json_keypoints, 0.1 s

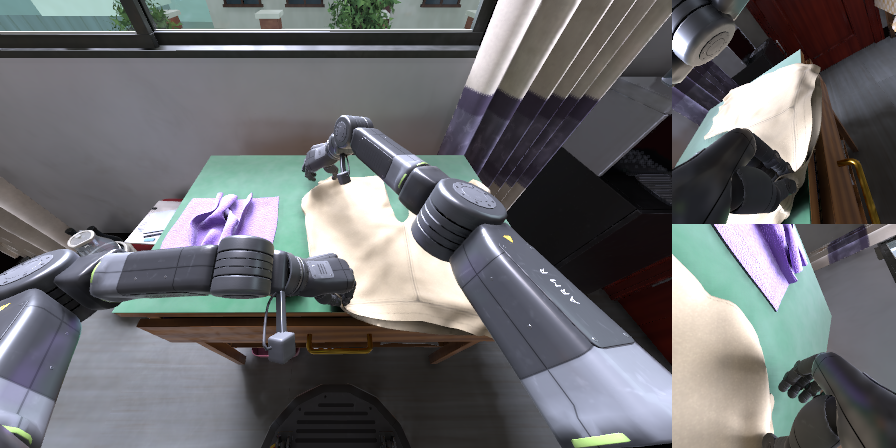R 743 40 188, 44 -13 -89, 12 99 -9, 50, tips 15 15 124, 21 79 125, 4 79 125, -13 80 122, -27 82 109. L 345 -2 192, 4 -9 -100, -36 93 -10, 0, tips 18 -47 123, 22 -58 128, 4 -50 127, -13 -47 122, -27 -49 109. Base. Head 0 39. Camera 171 1 631, 65 0 -76, 0 -100 0
{"right": {"points": [691.0, 55.6, 294.6, 739.1, 5.7, 190.6, 747.3, 74.7, 184.7], "thumb": [15.1, 14.5, 124.1], "index": [20.6, 79.2, 125.3], "middle": [4.2, 79.3, 125.2], "ring": [-12.5, 80.5, 121.8], "little": [-27.2, 82.1, 109.5]}, "left": {"points": [340.7, 8.6, 311.6, 341.4, 6.8, 191.2, 348.6, -11.7, 193.2], "thumb": [17.8, -47.2, 123.5], "index": [22.3, -57.6, 127.5], "middle": [3.9, -50.0, 126.8], "ring": [-12.7, -47.4, 121.9], "little": [-27.3, -49.2, 109.2]}, "base": [0.0, 0.0, 0.000], "head": [0.000, 0.680]}

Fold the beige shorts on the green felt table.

{"right": {"points": [689.1, 54.4, 284.6, 738.0, 3.4, 181.5, 746.2, 72.6, 175.0], "thumb": [15.2, 14.4, 124.0], "index": [20.6, 79.1, 125.3], "middle": [3.4, 79.2, 125.0], "ring": [-12.5, 80.3, 121.8], "little": [-27.4, 82.4, 109.2]}, "left": {"points": [340.7, 8.6, 311.7, 341.3, 7.0, 191.3, 348.6, -11.5, 193.3], "thumb": [22.0, -86.6, 97.0], "index": [18.3, -25.8, 112.1], "middle": [5.5, -34.5, 117.1], "ring": [-12.6, -47.8, 121.9], "little": [-27.3, -49.4, 109.2]}, "base": [0.0, 0.1, 0.000]}
